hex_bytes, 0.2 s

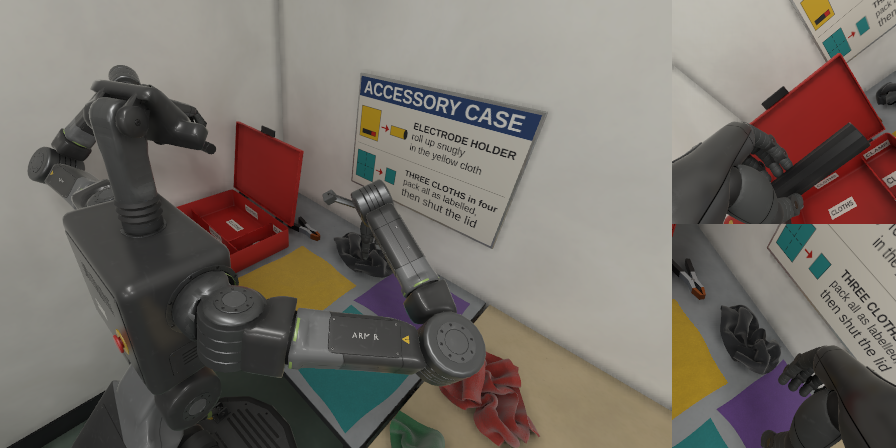R 116 517 681, 0 100 0, 37 0 93, 54, tips 15 12 125, 21 81 126, 4 82 125, -13 82 122, -28 84 110. L -418 357 984, 15 98 14, -70 21 -68, 27, tips 16 -25 124, 21 -67 125, 4 -67 125, -13 -65 121, -27 -64 109. Base. Camera 1559, 3 55 83, 100 -5 0

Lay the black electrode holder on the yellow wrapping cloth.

7F082981480A8048006E98008008008008008008008008008008008008008008007FD7CF8197F4801800DEF800800800800800800800800800800800800800800800780800801
